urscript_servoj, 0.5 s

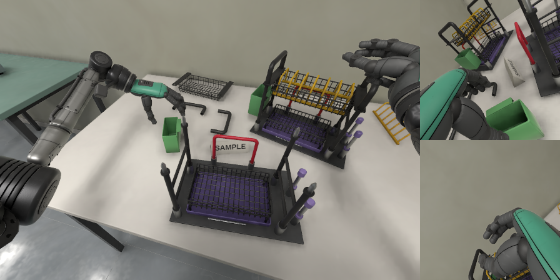R joints 10 40 12 141 4 -53 117, 536 -293 362, 88 48 -6, 48 -86 17, 25, tips 15 27 124, 23 67 125, 6 67 125, -10 40 66, -22 39 59. L joints 69 21 -26 55 85 -90 -67, 631 138 134, -1 -27 -96, -14 96 -26, 85, tips 15 3 124, 21 -97 125, 4 -96 125, -12 -98 122, -28 -98 106. Torso joints 198. Base. Head 0 34. Camera 167 0 487, 71 0 -71, 0 -100 0
servoj([0.1756, 0.6944, 0.2081, 2.4583, 0.0750, -0.9284, 2.0424]) # right
rq_move(188) # right
set_thumb([0.015, 0.027, 0.124]) # right
set_index([0.023, 0.067, 0.125]) # right
set_middle([0.006, 0.067, 0.125]) # right
set_ring([-0.010, 0.040, 0.066]) # right
set_little([-0.022, 0.039, 0.059]) # right
servoj([1.1985, 0.3734, -0.4521, 0.9551, 1.4812, -1.5683, -1.1633]) # left
rq_move(30) # left
set_thumb([0.015, 0.003, 0.124]) # left
set_index([0.021, -0.097, 0.125]) # left
set_middle([0.004, -0.096, 0.125]) # left
set_ring([-0.012, -0.098, 0.122]) # left
set_little([-0.028, -0.098, 0.106]) # left
set_torso([0.198])
set_base([0.000, 0.000, 0.0000])
set_head([0.0002, 0.6008])

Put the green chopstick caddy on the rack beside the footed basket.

rq_move(187) # right
set_index([0.023, 0.066, 0.125]) # right
set_little([-0.021, 0.039, 0.059]) # right
servoj([1.2070, 0.3647, -0.4547, 0.9346, 1.4784, -1.5631, -1.2266]) # left
rq_move(29) # left
set_middle([0.004, -0.097, 0.125]) # left
set_head([-0.0010, 0.6008])
